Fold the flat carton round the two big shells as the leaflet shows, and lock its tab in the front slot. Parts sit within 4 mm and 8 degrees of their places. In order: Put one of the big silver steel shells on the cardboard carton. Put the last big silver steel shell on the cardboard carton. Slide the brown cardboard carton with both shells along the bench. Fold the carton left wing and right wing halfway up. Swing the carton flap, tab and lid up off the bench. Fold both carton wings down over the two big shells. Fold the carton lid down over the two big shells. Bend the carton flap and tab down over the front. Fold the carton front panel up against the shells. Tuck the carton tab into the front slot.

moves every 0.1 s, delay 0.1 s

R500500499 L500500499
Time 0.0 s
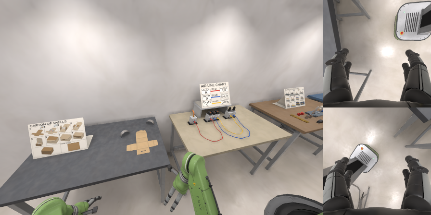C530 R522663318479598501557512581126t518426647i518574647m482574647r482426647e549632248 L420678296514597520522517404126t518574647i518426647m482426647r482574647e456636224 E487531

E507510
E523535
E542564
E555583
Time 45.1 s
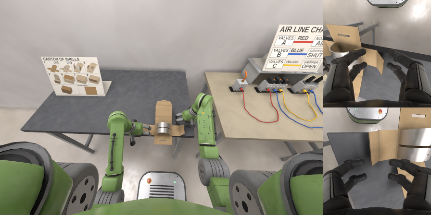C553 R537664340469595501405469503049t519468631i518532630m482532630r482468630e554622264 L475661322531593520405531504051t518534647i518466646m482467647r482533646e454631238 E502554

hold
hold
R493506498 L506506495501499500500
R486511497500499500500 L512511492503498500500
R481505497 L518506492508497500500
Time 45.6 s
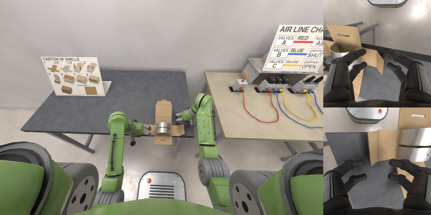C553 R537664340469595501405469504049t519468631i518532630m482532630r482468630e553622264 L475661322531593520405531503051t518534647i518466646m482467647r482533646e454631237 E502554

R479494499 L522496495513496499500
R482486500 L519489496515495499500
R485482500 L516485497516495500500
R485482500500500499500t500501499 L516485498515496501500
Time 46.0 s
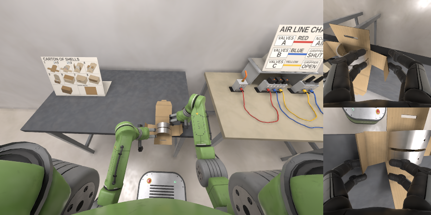C553 R529665339470595501405470503049t519467631i518532630m482532630r482468630e552623264 L483663320530589534405531502051t518534647i518466646m482467647r482535646e449632226 E502554

R483483500500500496500 L519487498514497503500
R479487500500500494500 L522490498514497506500
R476491500499500492500 L524494499514497507500r500498500
R475494500499500491500t500501500 L525497499514497508500
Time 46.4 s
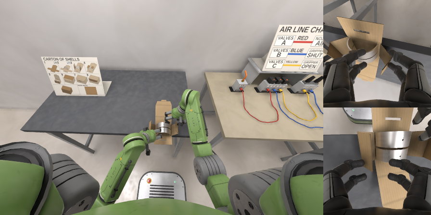C553 R521657340475597501403475503049t519467630i518532630m482532630r482468630e549620267 L492656320522580556403524503051t518534647i518466646m482467647r482535646e438632224 E502554

R475496500500500491500 L526500499514498508500
R476499500500500491500 L525503499512499508500r500497500
R478501500500500492500 L521504499510499509500
R484504500500500492500i500501501 L513505499507499509500m500498500
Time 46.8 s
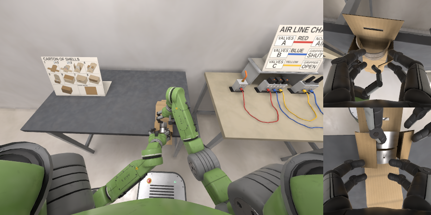C553 R510656340489599500401489503048t519468630i518532630m482532630r482468630e543616271 L503655320510569572401512503052t518534647i518466646m482468647r482535646e434634235 E502554

R490503501500500492500i500501501 L506506499503500508500r500497500
R495492507501500495500t499501501 L501504499501500505500
R499479515503500498500 Lr500499501
R502474529504500500500t500500501 Lr500500501
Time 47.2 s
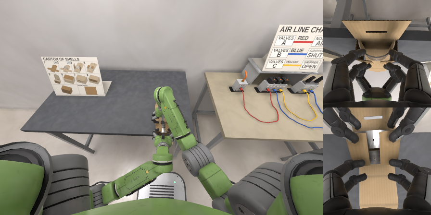C553 R505656342500600500400500503048t518469630i518532631m482532630r482468630e538613275 L506657320502564577400500503052t518534647i518466646m482466647r482532646e437636240 E502554

R504474541505500500500e493480529 Lr500501500e500501500
R504476548506500500500t501499500 L501501499
R504479550506500500500 Lr500502500
R504486551506500500500 L500500499
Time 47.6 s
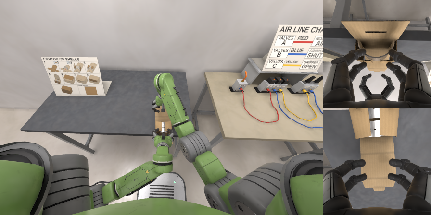C553 R506645358501600506400501503048t518469631i518532631m482532630r482468630e535605287 L506657320502564577400500503052t518534647i518466646m482466647r482532647e437636240 E502554

R504493551506500500500 Lr500502500
R503502543505500501500 Lr500502500
R502508532505500501500
R501506517
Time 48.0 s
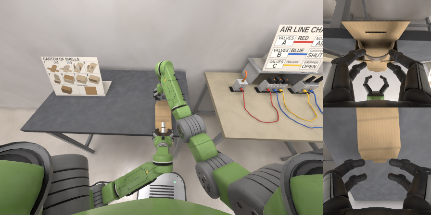C553 R508642378501599512400501503048t519468631i518532631m482532630r482468630e532599302 L506657320502564577400500503052t518534647i518466646m482466647r482533647e437636240 E502554

Lr500501500
hold
hold
hold
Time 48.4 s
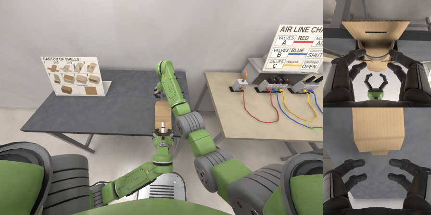C553 R508644384501599515400500503048t519468631i518532631m482532630r482468630e532600304 L506657320502564577400500503052t518534647i518466646m482466647r482534647e437636240 E502554

hold
R499513502498499500500
R497526505496498500500
R496531506496497500500
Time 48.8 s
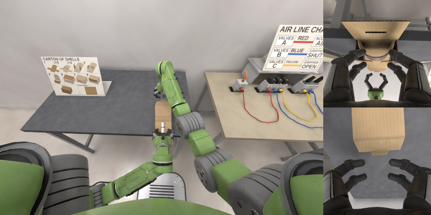C553 R507646385500599514400500503048t519468631i518532631m482532630r482468630e532600305 L506657320502564577400500503052t518534647i518466646m482466647r482535647e437636240 E502554

R496532505496497500500
R498534500495498501500
R500533495495499501500
R501521491497500500500
